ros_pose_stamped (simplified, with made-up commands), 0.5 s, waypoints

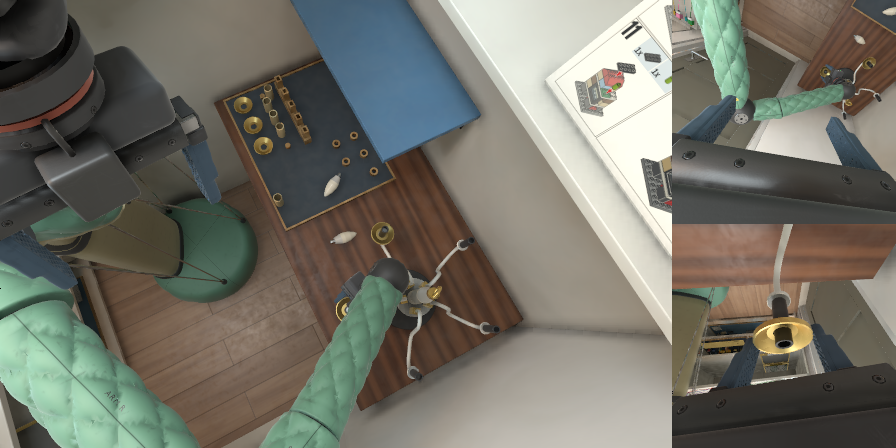R 656 -394 233, -41 -27 -87, 55 -84 1, 64. L 463 -316 933, -6 -28 -96, 83 51 -20, 110. Base. Camera 601 -400 1215, 5 24 -97, 99 -11 2
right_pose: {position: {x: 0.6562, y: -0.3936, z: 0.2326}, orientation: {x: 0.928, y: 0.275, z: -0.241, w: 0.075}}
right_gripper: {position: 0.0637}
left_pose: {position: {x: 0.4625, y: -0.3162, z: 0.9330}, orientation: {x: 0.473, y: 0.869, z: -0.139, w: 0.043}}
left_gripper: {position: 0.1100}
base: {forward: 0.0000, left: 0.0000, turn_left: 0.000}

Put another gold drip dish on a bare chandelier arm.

right_pose: {position: {x: 0.6571, y: -0.3937, z: 0.1901}, orientation: {x: 0.928, y: 0.275, z: -0.241, w: 0.075}}
right_gripper: {position: 0.0807}
left_pose: {position: {x: 0.4638, y: -0.3163, z: 0.9326}, orientation: {x: 0.472, y: 0.870, z: -0.139, w: 0.044}}
base: {forward: 0.0001, left: 0.0004, turn_left: 0.000}
